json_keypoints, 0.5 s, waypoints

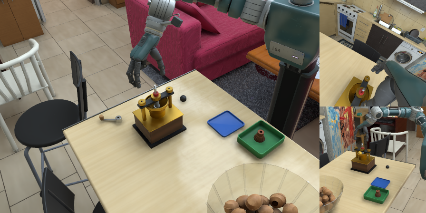R 576 -195 240, 2 23 -97, 99 -11 -1, 86, tips 15 -2 124, 24 97 126, 6 100 125, -9 40 65, -22 39 59. Camera 1013 424 796, -45 -59 -67, -76 65 -7
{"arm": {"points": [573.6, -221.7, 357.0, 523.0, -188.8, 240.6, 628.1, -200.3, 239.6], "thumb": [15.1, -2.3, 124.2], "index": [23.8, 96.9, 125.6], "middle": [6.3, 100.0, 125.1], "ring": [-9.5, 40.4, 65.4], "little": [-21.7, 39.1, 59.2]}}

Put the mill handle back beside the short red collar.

{"arm": {"points": [624.8, -282.0, 309.2, 590.9, -271.9, 190.5, 651.1, -259.9, 190.2], "thumb": [15.1, 20.1, 124.3], "index": [23.8, 74.6, 125.6], "middle": [6.2, 76.3, 125.1], "ring": [-9.5, 40.5, 65.0], "little": [-21.6, 39.0, 59.1]}}
